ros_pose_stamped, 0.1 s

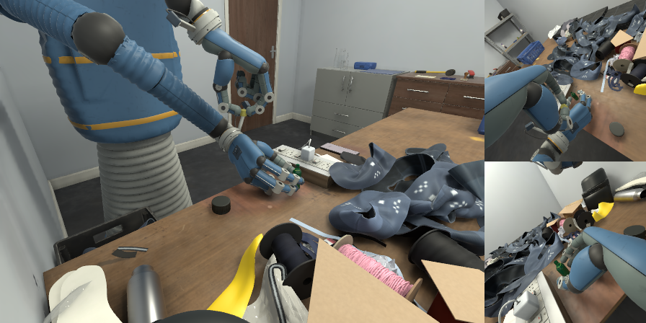R 729 231 41, 64 61 -47, 69 -72 0, 44, tips 26 40 198, 41 110 200, 11 109 199, -18 65 107. L 629 120 238, 1 0 -100, -63 -78 -1, 2, tips 30 -54 175, 33 -92 178, 11 -72 101, -19 -69 90. Camera 1138 -319 429, -68 58 -45, 65 76 -1
right_pose: {position: {x: 0.7290, y: 0.2314, z: 0.0407}, orientation: {x: -0.795, y: -0.320, z: -0.477, w: 0.193}}
right_gripper: {position: 0.0443}
right_thumb: {thumb_x: 0.0263, thumb_y: 0.0396, thumb_z: 0.1978}
right_index: {index_x: 0.0414, index_y: 0.1101, index_z: 0.1997}
right_middle: {middle_x: 0.0108, middle_y: 0.1095, middle_z: 0.1995}
right_ring: {ring_x: -0.0184, ring_y: 0.0646, ring_z: 0.1070}
left_pose: {position: {x: 0.6295, y: 0.1196, z: 0.2379}, orientation: {x: -0.942, y: 0.334, z: -0.003, w: 0.002}}
left_gripper: {position: 0.0015}
left_thumb: {thumb_x: 0.0303, thumb_y: -0.0544, thumb_z: 0.1754}
left_index: {index_x: 0.0330, index_y: -0.0919, index_z: 0.1782}
left_middle: {middle_x: 0.0109, middle_y: -0.0718, middle_z: 0.1013}
left_ring: {ring_x: -0.0191, ring_y: -0.0692, ring_z: 0.0901}

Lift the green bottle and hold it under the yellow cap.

right_pose: {position: {x: 0.7291, y: 0.2313, z: 0.0407}, orientation: {x: -0.795, y: -0.320, z: -0.478, w: 0.193}}
right_gripper: {position: 0.0372}
right_thumb: {thumb_x: 0.0263, thumb_y: 0.0430, thumb_z: 0.1978}
right_index: {index_x: 0.0414, index_y: 0.1053, index_z: 0.1997}
right_middle: {middle_x: 0.0108, middle_y: 0.1046, middle_z: 0.1995}
right_ring: {ring_x: -0.0184, ring_y: 0.0647, ring_z: 0.1067}
left_pose: {position: {x: 0.6295, y: 0.1195, z: 0.2379}, orientation: {x: -0.942, y: 0.334, z: -0.003, w: 0.002}}
left_gripper: {position: 0.0000}
left_thumb: {thumb_x: 0.0316, thumb_y: -0.0605, thumb_z: 0.1733}
left_index: {index_x: 0.0340, index_y: -0.0862, index_z: 0.1760}
left_middle: {middle_x: 0.0109, middle_y: -0.0712, middle_z: 0.1017}
left_ring: {ring_x: -0.0191, ring_y: -0.0693, ring_z: 0.0901}
